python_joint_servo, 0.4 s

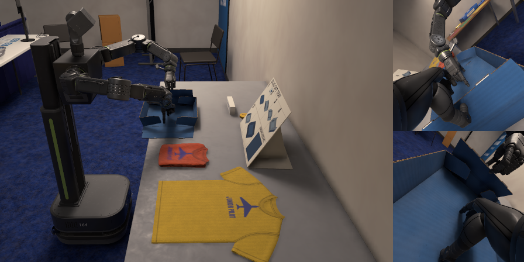R joints 100 38 -118 100 118 -34 -37, 496 -64 11, 1 1 -100, 17 99 1, 59, tips 14 -10 102, 13 86 105, 5 37 63, -8 34 56, -18 33 50. L joints 102 44 -106 97 133 -49 -55, 498 80 104, 0 -14 -99, -1 99 -14, 28, tips 14 -11 90, 13 -67 91, 5 -37 62, -8 -34 56, -18 -33 50. Torso joints 604. Base. Camera 628 -1746 808, 2 89 -46, 100 -2 1
right.servo_j([1.743, 0.671, -2.051, 1.742, 2.054, -0.596, -0.652])
right.gripper.move(0.059)
right.move_thumb(0.014, -0.010, 0.102)
right.move_index(0.013, 0.086, 0.105)
right.move_middle(0.005, 0.037, 0.063)
right.move_ring(-0.008, 0.034, 0.056)
right.move_little(-0.018, 0.033, 0.050)
left.servo_j([1.779, 0.775, -1.853, 1.695, 2.324, -0.860, -0.953])
left.gripper.move(0.028)
left.move_thumb(0.014, -0.011, 0.090)
left.move_index(0.013, -0.067, 0.091)
left.move_middle(0.005, -0.037, 0.062)
left.move_ring(-0.008, -0.034, 0.056)
left.move_little(-0.018, -0.033, 0.050)
torso.move(0.604)
base.move(0.000, 0.000, 0.000)

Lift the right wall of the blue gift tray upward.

right.servo_j([1.712, 0.679, -2.049, 1.734, 2.057, -0.581, -0.677])
right.gripper.move(0.043)
right.move_thumb(0.016, -0.007, 0.103)
right.move_index(0.014, 0.076, 0.107)
right.move_little(-0.018, 0.032, 0.050)
left.servo_j([1.772, 0.768, -1.846, 1.689, 2.320, -0.861, -0.948])
left.gripper.move(0.026)
left.move_thumb(0.014, -0.012, 0.089)
left.move_middle(0.005, -0.037, 0.063)
left.move_little(-0.018, -0.032, 0.050)
torso.move(0.603)
